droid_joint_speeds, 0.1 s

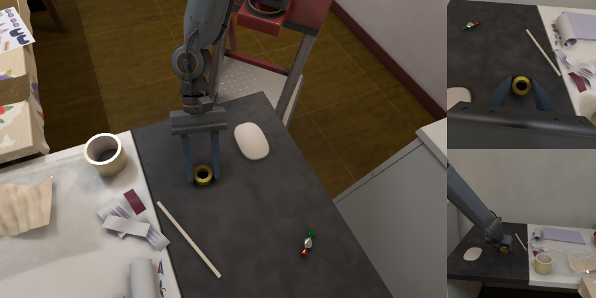R joints 5 27 115 -98 -23 -111, 777 48 20, 56 33 -76, 52 -85 1, 54. Torso joints 402. Camera 1018 157 634, -47 -13 -87, -37 93 6

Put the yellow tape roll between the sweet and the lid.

[0.00, 0.00, 0.00, 0.01, 0.00, -0.01, 0.62, 0.000]
